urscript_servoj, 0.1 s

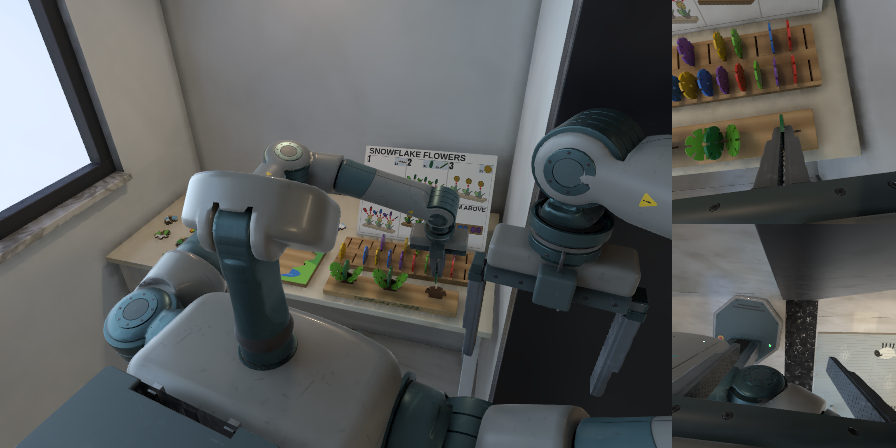R joints 6 123 59 139 -20 96 -110, 185 -278 421, 0 0 -100, 0 -100 0, 128. L joints 102 5 -107 87 -97 75 92, 679 -52 117, 33 5 -94, 15 -99 0, 3. Torso joints 607. Base. Camera -216 -247 845, 74 40 -54, 44 -89 -5
servoj([0.1068, 2.1413, 1.0217, 2.4279, -0.3557, 1.6686, -1.9127]) # right
rq_move(0) # right
servoj([1.7841, 0.0953, -1.8732, 1.5235, -1.6970, 1.3055, 1.6129]) # left
rq_move(248) # left
set_torso([0.607])
set_base([0.000, 0.000, 0.0000])

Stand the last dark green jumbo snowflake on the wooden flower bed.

servoj([1.7783, 0.0940, -1.8766, 1.5221, -1.7026, 1.3013, 1.6149]) # left
rq_move(254) # left
set_base([0.000, 0.000, 0.0002])
